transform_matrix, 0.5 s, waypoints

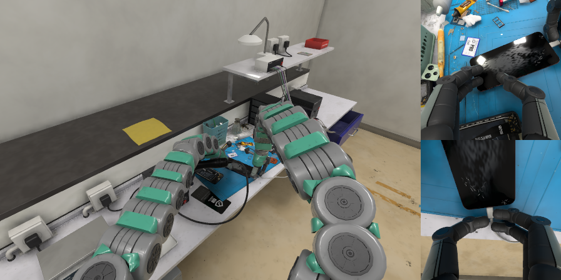R 618 -559 3, 0 0 -100, 44 -90 0, 3, tips 0 -11 129, 12 11 130, -12 7 129. L 737 -461 30, 24 -58 -78, -97 -16 -18, 23, tips 0 19 144, 12 -21 147, -12 -21 146. Camera 29 -37 748, 74 -35 -58, -42 -91 0
right matrix: 0.896 0.443 0.001 0.618 0.443 -0.896 -0.001 -0.559 0.001 0.002 -1.000 0.003; gripper: 0.003; thumb: 0.000 -0.011 0.129; index: 0.012 0.011 0.130; middle: -0.012 0.007 0.129
left matrix: 0.018 -0.971 0.239 0.737 -0.798 -0.158 -0.581 -0.461 0.602 -0.181 -0.778 0.030; gripper: 0.023; thumb: 0.000 0.019 0.144; index: 0.012 -0.021 0.147; middle: -0.012 -0.021 0.146

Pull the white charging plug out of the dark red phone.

right matrix: 0.896 0.443 0.001 0.612 0.444 -0.896 -0.002 -0.564 0.000 0.002 -1.000 0.003; gripper: 0.000; thumb: 0.000 -0.007 0.127; index: 0.012 0.006 0.128; middle: -0.012 0.005 0.128
left matrix: 0.023 -0.972 0.234 0.737 -0.804 -0.157 -0.574 -0.459 0.594 -0.175 -0.785 0.018; gripper: 0.027; thumb: 0.000 0.022 0.146; middle: -0.012 -0.021 0.147
